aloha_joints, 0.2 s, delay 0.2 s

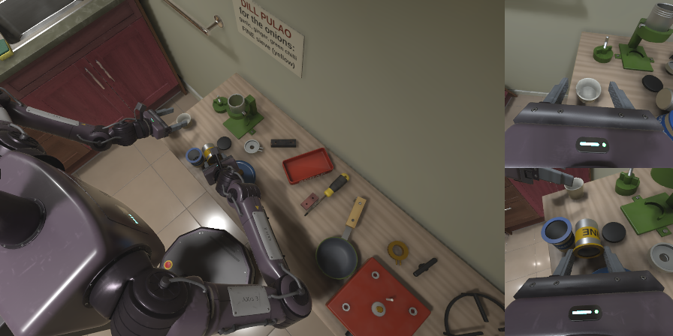R joints 31 37 -70 105 -27 -21 -133, 414 73 42, 28 71 -64, 92 -39 -4, 56. L joints 18 81 -79 117 33 -23 -115, 459 303 67, 86 -12 -50, -14 -99 0, 78. Torso joints 827. Base. Camera 237 -373 952, 24 32 -92, 62 -78 -11
[0.314, 1.408, -1.372, 2.051, 0.579, -0.407, -2.004, 0.71, 0.547, 0.643, -1.229, 1.836, -0.465, -0.367, -2.321, 0.50, 0.827, 0.000, 0.000, 0.000]

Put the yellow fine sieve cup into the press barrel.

[0.314, 1.407, -1.373, 2.051, 0.580, -0.409, -2.005, 0.71, 0.563, 0.650, -1.120, 1.900, -0.623, -0.411, -1.965, 0.43, 0.827, 0.000, 0.000, 0.000]
